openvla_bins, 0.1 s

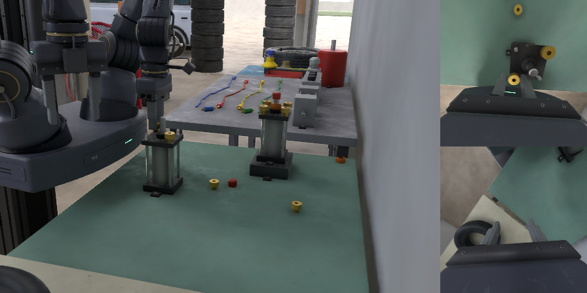R -248 -55 747, -3 94 33, 84 -15 51, 60. L -162 -59 1114, -2 95 33, -27 31 -91, 30. Base. Camera 473, 3 -94 -33

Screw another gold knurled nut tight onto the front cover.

128 128 128 128 128 128 138 128 128 128 129 85 113 69 128 128 128
